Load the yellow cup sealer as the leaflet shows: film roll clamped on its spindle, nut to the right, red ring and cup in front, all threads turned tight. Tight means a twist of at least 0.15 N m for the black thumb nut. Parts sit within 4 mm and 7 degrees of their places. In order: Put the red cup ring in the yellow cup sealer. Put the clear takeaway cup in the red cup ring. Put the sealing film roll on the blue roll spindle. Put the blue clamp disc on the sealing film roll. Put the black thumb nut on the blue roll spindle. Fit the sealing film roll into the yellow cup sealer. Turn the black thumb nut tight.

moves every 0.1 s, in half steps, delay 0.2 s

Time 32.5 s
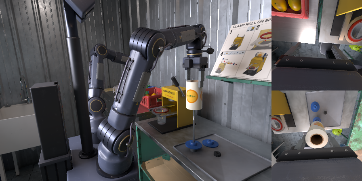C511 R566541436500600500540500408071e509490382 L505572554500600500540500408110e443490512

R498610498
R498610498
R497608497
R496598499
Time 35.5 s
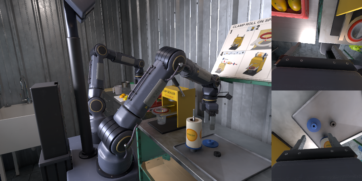C511 R590598447500600500481500402078e533507404 L505572554500600500540500408110e443490512

R512558509500526498493
R507530506500514498500
R500510500500504500493
R498498500
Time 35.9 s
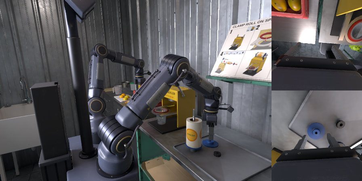C511 R593610449500600500463500407071e537513409 L505572554500600500540500408110e443490512

R498498500500500500493
R498498500500500500493
hold
R498498498500500500493
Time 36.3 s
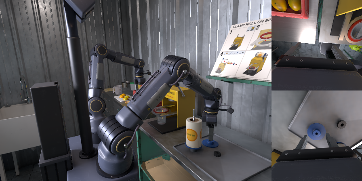C511 R593610449500600500463500407064e537513409 L505572554500600500540500408110e443490512

hold
hold
R498498500500500500493
hold
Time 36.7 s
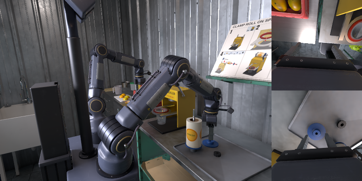C511 R593610449500600500463500407057e537513409 L505572554500600500540500408110e443490512

hold
R498500498
hold
R498510498
R498526500e513514499
R498540500
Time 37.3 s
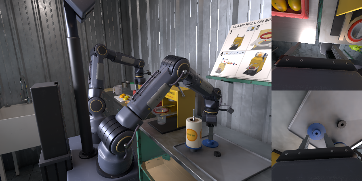C511 R593610449500600500463500407050e537513409 L505572554500600500540500408110e443490512

R500540498
R498530498
R498514498
hold
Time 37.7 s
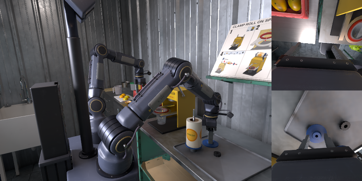C511 R593618449500600499463499407050e540516410 L505572554500600500540500408110e443490512

hold
R498498500502500498493
hold
R498498500500500500493
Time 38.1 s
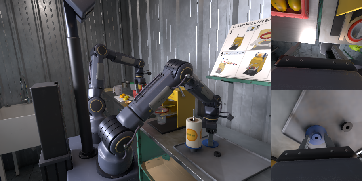C511 R593619449500600500463500407050e540516410 L505572554500600500540500408110e443490512

hold
R498498498500500500493
hold
hold
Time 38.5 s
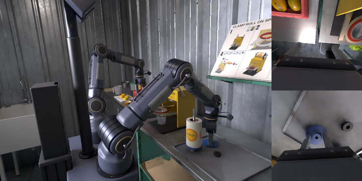C511 R593619449500600500463500407043e540516410 L505572554500600500540500408110e443490512

R498500500500500500493
hold
R500500500500500500493
hold
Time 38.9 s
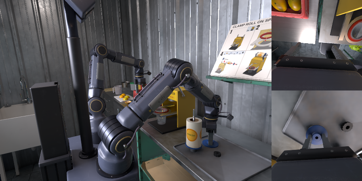C511 R593619449500600500463500407035e540516410 L505572554500600500540500408110e443490512

R498500498500500500493
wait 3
R498472502504498501500
R497442503512494501500
R494416511523490499500
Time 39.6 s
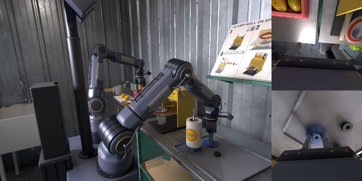C511 R593618449500600501463501407035e540516409 L505572554500600500540500408110e443490512

R488410516531488499500
R482410518537486500500
R480412518539486500500 L499498494498500498486
R474418515538486502500 L506494475489500494500
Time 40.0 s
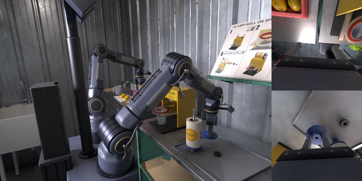C511 R592602452500599517470516406035e535507397 L505572554500600500540500408110e443490512

R468420513536486502500 L513488452477500491500
R463422508539486500500 L517484434470500487500
R459426507539486500500 L518482426466500486500
R454428506539484500500 L519482422465500484500
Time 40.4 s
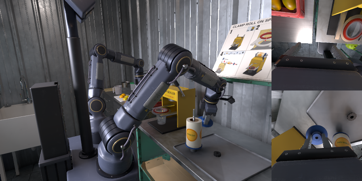C511 R586586455496591542479541411035e530502384 L507571548505599490539489409102e441490512

R447430507537484500500 L519482422462500486500
R443434506537486500500 L519480424465500484500
R441438507538486502500 L519478424465500484500
R439444509538484502500 L518478426465500484500
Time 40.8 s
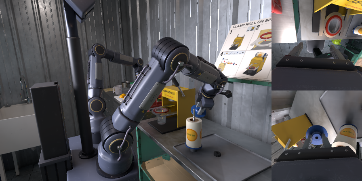C511 R575570456490574567488566425035e523499372 L512567530516592463536460416096e439490512

R436448511537484500500 L518480426464500486500
R434452510537486500500 L518480426464500486500
R432458510537486500500 L518478426465500484500
R432464510537486500500 L517476430465500484500
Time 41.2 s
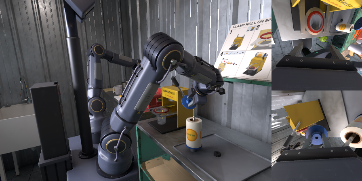C511 R564560458483557581494581442035e516497365 L516563517524579444532439427096e438490512

R432468512539484500500 L518476428465500484500
R432470512539484500500 L518476428464500486500
R434474510539484500500 L518476428464500486500
R437476509537486500500 L517476430465500484500
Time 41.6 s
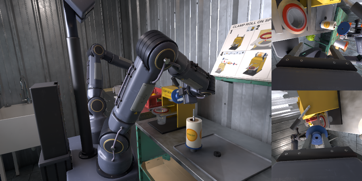C511 R550553460474533591498594465035e514497361 L520559502532560427524420445096e439490513

R437480509536486502500 L517476430465500484500
R439482507533486501500 L516474430465500484500
R450486505527490500500 L515474432464500486500
R467490503516494500500 L516474430464500486500
